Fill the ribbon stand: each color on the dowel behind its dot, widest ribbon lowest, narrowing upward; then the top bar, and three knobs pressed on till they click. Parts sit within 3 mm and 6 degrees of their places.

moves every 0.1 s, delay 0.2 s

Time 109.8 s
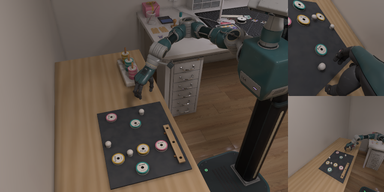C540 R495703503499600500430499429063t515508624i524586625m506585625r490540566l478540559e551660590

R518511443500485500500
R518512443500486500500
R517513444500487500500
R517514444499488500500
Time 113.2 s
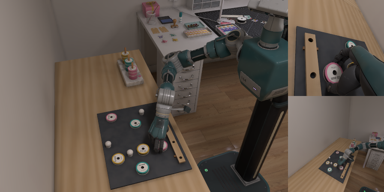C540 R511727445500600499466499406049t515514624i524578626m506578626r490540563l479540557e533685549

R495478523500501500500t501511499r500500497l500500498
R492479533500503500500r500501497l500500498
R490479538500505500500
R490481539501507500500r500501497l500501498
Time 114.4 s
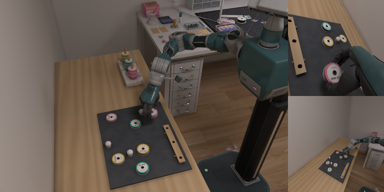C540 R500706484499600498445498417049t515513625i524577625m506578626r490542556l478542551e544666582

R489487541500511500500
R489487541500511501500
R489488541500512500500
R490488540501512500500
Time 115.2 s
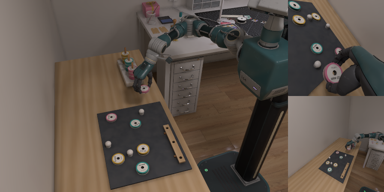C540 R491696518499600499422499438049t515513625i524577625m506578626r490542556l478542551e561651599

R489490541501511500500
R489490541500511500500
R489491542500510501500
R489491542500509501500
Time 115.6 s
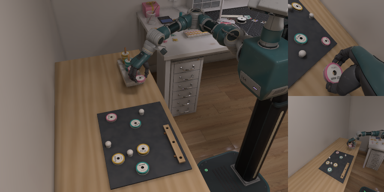C540 R486692534499600499413499451049t515513625i524577625m506578626r490542556l478542551e568644603

R489492542501509500500
R489493542501509500500
R489494542500508500500
R489496542500507500500
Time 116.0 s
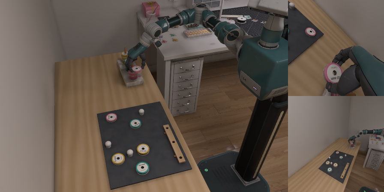C540 R480689554498600500407498464049t515513625i524577625m506578626r490542556l478542551e574639605

R489499541500506500500e505499502
R491503534
R494507523
R498507512
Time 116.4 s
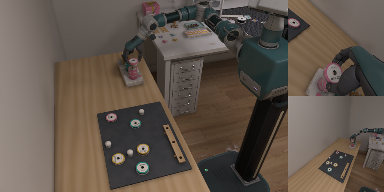C540 R476688569498600499404498472049t515513625i524577625m506578626r490542556l478542551e576638606

R500504504
hold
hold
R502502498
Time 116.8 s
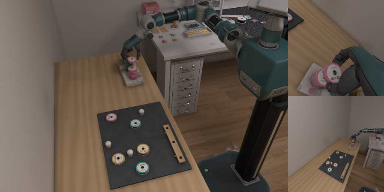C540 R474690574498600499404498472049t515513625i524577625m506578626r490542556l478542551e576638606

R502504498
R502508499
R502512499
R502520499
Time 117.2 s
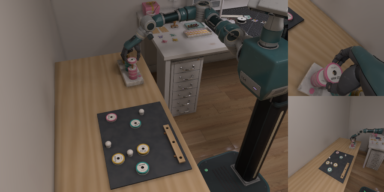C540 R475692573498600499404498472049t515513625i524577625m506578626r490542556l478542551e576638606

R501525499
R501522499
R501514499
R502506499
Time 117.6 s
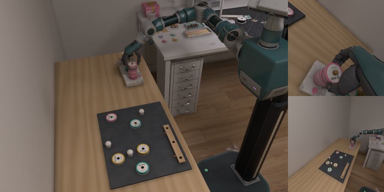C540 R475701574498600499404498472049t515513625i524577625m506578626r490542556l478542551e575639606

hold
hold
hold
R501499499500501500500t501506500i500498500m500497500
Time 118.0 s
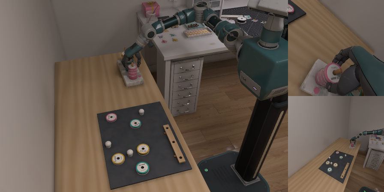C540 R475703574498600500404498472049t515513625i524577625m506578626r490542556l478542551e575639606

Rt499500500i500499500m500499500
Rt500499500i500501500m500501500
Rt500499500i500502500m500502500
Rt500498500i500503500m500503500
R501498499t500497500i500503500m500503500
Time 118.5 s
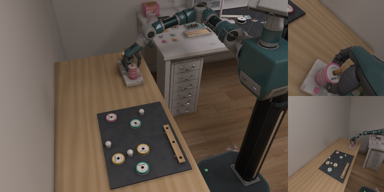C540 R475703574498600499404498473053t515511625i524579625m506579626r490542556l478542551e575639606

R501492499t500495500i500506500m500506500r500500503l501498502
R501485497t500497500r500499504l500499503
R503483486t500499500r500498507l501498505
R505486472500499500500l500499504
R506491456500497501500r500500504
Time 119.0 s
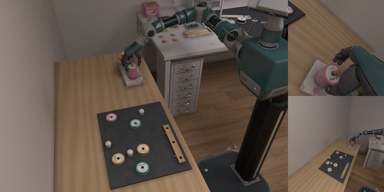C540 R475699573498600499404498473062t515507625i524584626m506585626r490542559l478541553e575639606

R507495447500494500500i499501500m500500499r500500502l500500502
R508499442500492500500r500500502
R508501442500491500500l500500502
R508503442500491500500r500500502
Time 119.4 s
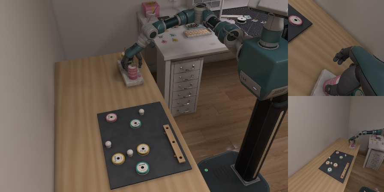C540 R477696555498600499406498467063t515508625i524585625m506585625r490541564l478540557e570643604

R508504442500490500500
R508505442500489500500l501499501
R508505442500488500500e473519482
R509506442500487500500
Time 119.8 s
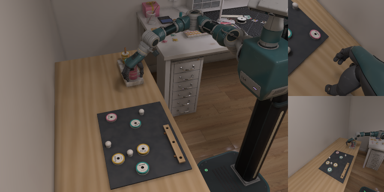C540 R479698532498600499411498455063t515508625i523586625m506585625r490540566l478540559e560652599

R508507442500487501500
R509509442500487500500
R508508443500487500500
R508509443500487500500
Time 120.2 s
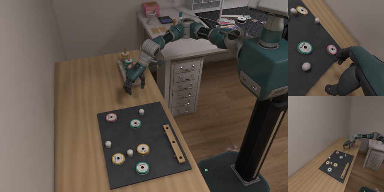C540 R482701509498600499420498440063t515508625i523586625m506585625r490540566l479539560e549660589

R508510443500488500500
R509510443500488500500
R508510443500488500500
R509512443500488500500
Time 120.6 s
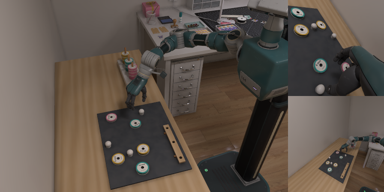C540 R485705486499600500432499427063t515508625i523586625m506585625r490540566l479539560e538669574

R508513443499490500500
R508514444499491500500e484511458
R508514445500491501500
R508516447500492501500
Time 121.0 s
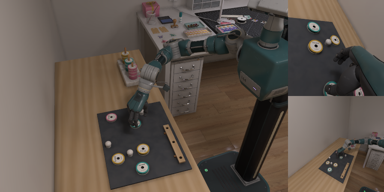C540 R488710464500600499444499417063t515508625i523586625m506585625r490540566l479539560e531675557

R508519451500494500500
R506519466
R504517481
R502510493499500501500
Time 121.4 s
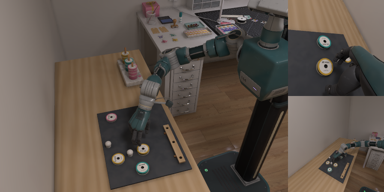C540 R490718443500600500452500412063t515508625i523586625m506585625r490540566l479539560e527679541

hold
hold
hold
R500504500
